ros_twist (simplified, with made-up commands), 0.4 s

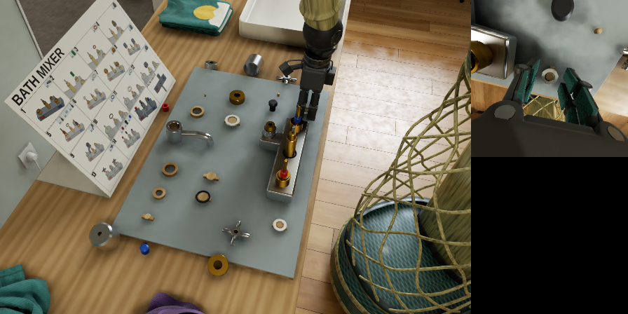R 434 -239 37, 0 0 -100, -53 -85 0, 45. Camera 845 462 797, -18 -60 -78, -96 29 0

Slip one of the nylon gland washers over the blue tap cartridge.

twist: {linear: {x: 0.000, y: -0.001, z: 0.001}, angular: {x: -0.01, y: -0.01, z: 0.00}}
gripper: {position: 0.000}
